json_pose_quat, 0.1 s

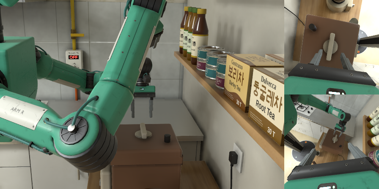R 513 -107 628, -8 73 -68, 85 40 33, 110. L 554 194 313, 0 -33 -95, -100 0 -1, 62. Camera 455 -1078 788, 7 95 -29, 100 -7 2
{"right": {"position": [0.513, -0.107, 0.628], "rotation": [0.230, -0.436, -0.806, -0.329], "gripper": 0.110}, "left": {"position": [0.554, 0.194, 0.313], "rotation": [0.115, 0.696, -0.699, 0.119], "gripper": 0.062}}

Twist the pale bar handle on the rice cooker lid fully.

{"right": {"rotation": [0.229, -0.435, -0.806, -0.329]}, "left": {"position": [0.554, 0.193, 0.311], "gripper": 0.050}}
